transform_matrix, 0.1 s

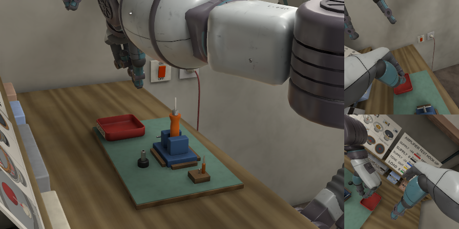R 535 -450 315, 0 0 -100, 100 0 0, 119, tips 21 -14 152, 30 130 154, 6 130 155. L 513 -333 158, -27 -8 -96, 5 99 -10, 0, tips 21 -47 153, 25 -68 155, 9 -56 79. Camera 963 510 451, -51 -78 -37, -84 54 2
right matrix: 0.001 1.000 0.000 0.535 1.000 -0.001 -0.002 -0.450 -0.002 0.000 -1.000 0.315; gripper: 0.119; thumb: 0.021 -0.014 0.152; index: 0.030 0.130 0.154; middle: 0.006 0.130 0.155
left matrix: -0.961 0.050 -0.273 0.513 0.075 0.994 -0.080 -0.333 0.267 -0.097 -0.959 0.158; gripper: 0.000; thumb: 0.021 -0.047 0.153; index: 0.025 -0.068 0.155; middle: 0.009 -0.056 0.079

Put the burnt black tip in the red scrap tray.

right matrix: 0.000 1.000 0.000 0.535 1.000 0.000 0.000 -0.450 0.000 0.000 -1.000 0.315
left matrix: -0.941 0.043 -0.337 0.519 0.076 0.993 -0.085 -0.361 0.331 -0.106 -0.938 0.124; thumb: 0.023 -0.058 0.149; index: 0.027 -0.056 0.151
